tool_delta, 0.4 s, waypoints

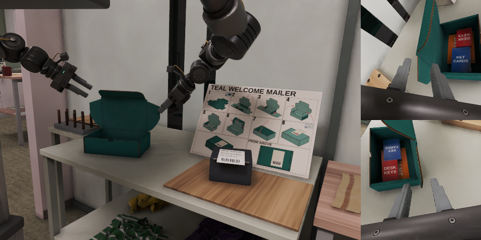R -64 179 1022, -65 71 28, 18 -21 96, 34. L -369 122 1042, 77 55 31, -14 63 -77, 34. Base. Camera 350, 1 22 98, 100 -3 0

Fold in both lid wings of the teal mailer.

R509500519 L447496522463499465500 B500500500
